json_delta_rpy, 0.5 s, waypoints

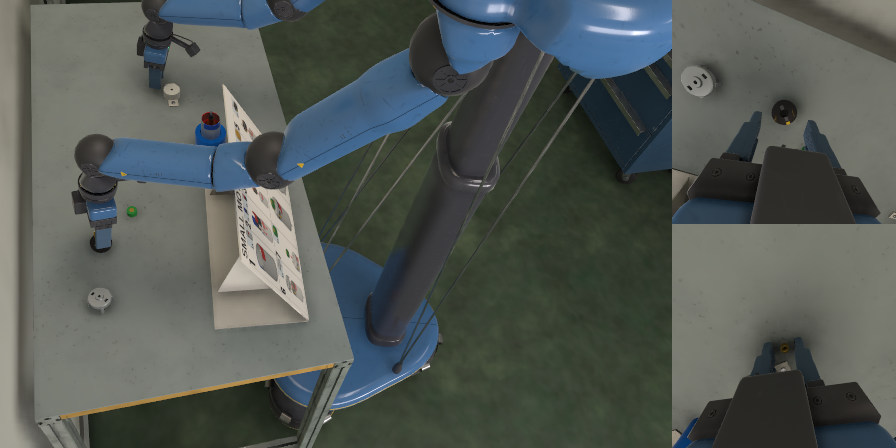R 596 -333 17, 9 0 -100, 0 -100 0, 30. L 629 164 63, 11 4 -99, 39 -92 0, 62. Base. Camera 328 896 1198, -13 -57 -81, -99 0 16

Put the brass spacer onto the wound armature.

{"right": {"position": {"x": -0.3, "y": 0.5, "z": 6.4}, "rotation": {"roll": 0.1, "pitch": -0.1, "yaw": 0.6}, "grip": 0.00}, "left": {"position": {"x": 0.1, "y": 0.0, "z": 0.0}}, "base": {"forward": -0.6, "left": 0.1, "turn_left": 0.0}}
